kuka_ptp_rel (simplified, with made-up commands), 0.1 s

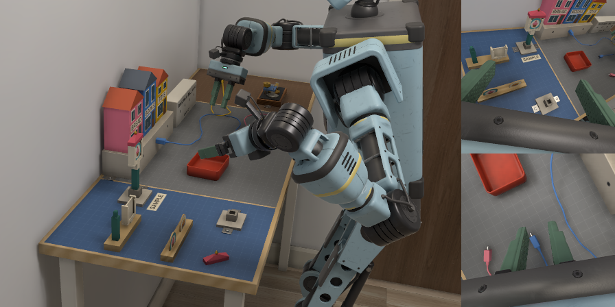R joints 83 41 -73 117 80 -74 -1, 419 -75 139, 13 43 -89, 96 -28 1, 27. L joints -22 49 74 119 -67 87 -28, 278 495 273, 68 -54 -50, -56 -82 12, 110. Torso joints 505. Base. Camera 41 1706 836, 16 -89 -43, -98 -21 7

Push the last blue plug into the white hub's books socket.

R: PTP_REL {A1 -1.24, A2 1.10, A3 -0.21, A4 -0.20, A5 1.13, A6 0.76, A7 -5.21}
